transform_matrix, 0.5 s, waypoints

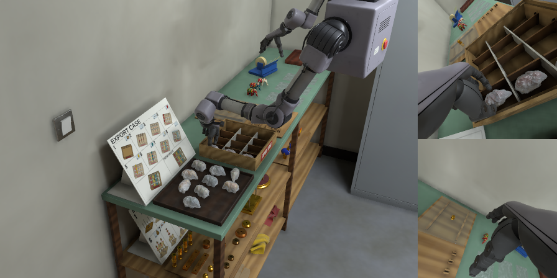R 507 -299 345, 0 0 -100, 100 0 0, 96, tips 15 -12 123, 26 105 124, 5 106 125, -16 106 122, -40 102 103. L 506 230 58, 1 14 -99, -28 95 13, 19, tips 15 -24 124, 23 -72 125, 5 -44 69, -11 -41 61, -27 -38 56. Base. Camera -467 1587 1081, 51 -69 -51, -81 -59 0
right matrix: 0.000 1.000 0.000 0.507 1.000 0.000 0.000 -0.299 0.000 0.000 -1.000 0.345; gripper: 0.096; thumb: 0.015 -0.012 0.123; index: 0.026 0.105 0.124; middle: 0.005 0.106 0.125; ring: -0.016 0.106 0.122; little: -0.040 0.102 0.103
left matrix: -0.961 -0.277 0.009 0.506 -0.273 0.952 0.139 0.230 -0.047 0.131 -0.990 0.058; gripper: 0.019; thumb: 0.015 -0.024 0.124; index: 0.023 -0.072 0.125; middle: 0.005 -0.044 0.069; ring: -0.011 -0.041 0.061; little: -0.027 -0.038 0.056
base: 0.000 0.000 0.000

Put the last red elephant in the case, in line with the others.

left matrix: -0.960 -0.279 0.004 0.504 -0.276 0.952 0.136 0.240 -0.042 0.130 -0.991 0.081; gripper: 0.025; thumb: 0.015 -0.018 0.125; index: 0.022 -0.071 0.125; middle: 0.005 -0.044 0.070; ring: -0.012 -0.040 0.063
